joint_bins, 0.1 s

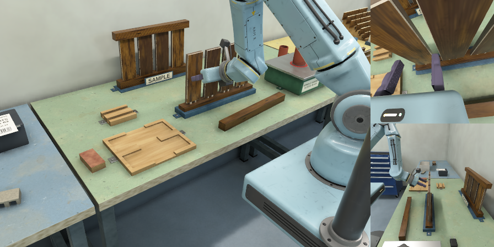R joints -25 40 -29 140 11 -70 -135, 559 13 143, 88 2 -47, -1 -100 -7, 57. Torso joints 537. Base. Camera -206 688 592, 67 -51 -53, -59 -81 2

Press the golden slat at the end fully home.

130 115 128 128 111 153 131 173 128 128 128 128
